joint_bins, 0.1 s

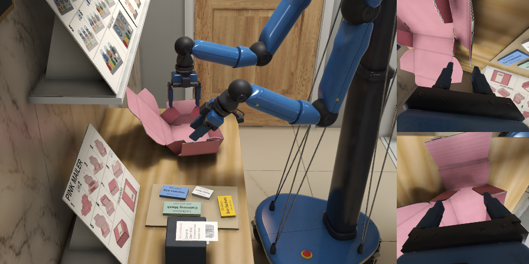R joints -10 24 85 8 -106 -80, 575 -100 93, 3 14 -99, -100 -4 -4, 94. L joints 4 5 113 17 -81 -9, 576 189 145, 60 -25 -76, 19 97 -16, 46. Torso joints 715. Base. Camera 795 1629 1061, -13 -83 -53, -99 15 1

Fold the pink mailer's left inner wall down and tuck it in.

128 128 127 128 129 128 254 133 126 126 126 135 137 123 128 128 128 128
